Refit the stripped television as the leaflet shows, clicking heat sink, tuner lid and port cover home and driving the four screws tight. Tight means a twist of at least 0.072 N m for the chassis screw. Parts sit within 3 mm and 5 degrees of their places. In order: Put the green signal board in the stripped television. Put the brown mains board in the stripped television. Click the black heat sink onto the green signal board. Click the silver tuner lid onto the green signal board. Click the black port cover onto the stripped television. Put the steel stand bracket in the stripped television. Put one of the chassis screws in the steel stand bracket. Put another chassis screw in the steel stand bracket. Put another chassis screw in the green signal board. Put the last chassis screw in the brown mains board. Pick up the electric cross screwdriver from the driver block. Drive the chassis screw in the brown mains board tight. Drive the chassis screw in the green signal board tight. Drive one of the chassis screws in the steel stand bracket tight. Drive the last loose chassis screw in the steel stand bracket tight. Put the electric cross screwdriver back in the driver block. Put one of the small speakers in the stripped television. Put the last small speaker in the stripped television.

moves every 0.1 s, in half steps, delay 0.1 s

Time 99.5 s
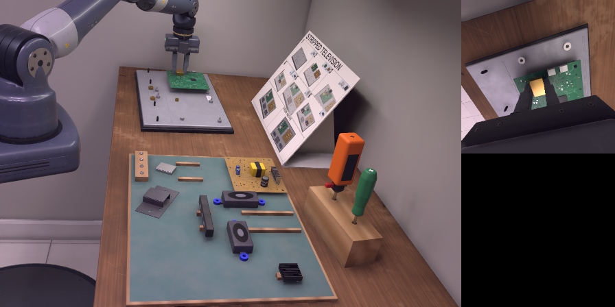C529 R477647647500600500597500522025e441562574

R501496494
hold
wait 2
R500498498
R504500501
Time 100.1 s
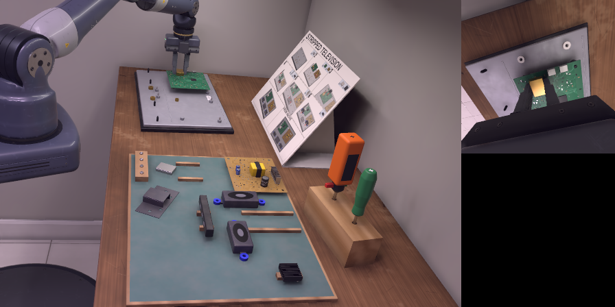C529 R477647646500600500597500522025e441561574

R506502503
R504502501
hold
R500500498
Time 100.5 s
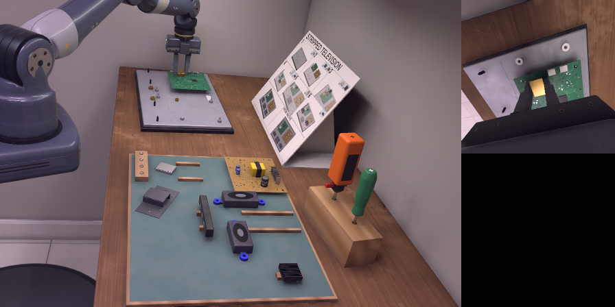C529 R478647647500600500597500522025e441563575

R500506498
R498510498
R498508498
R498504498
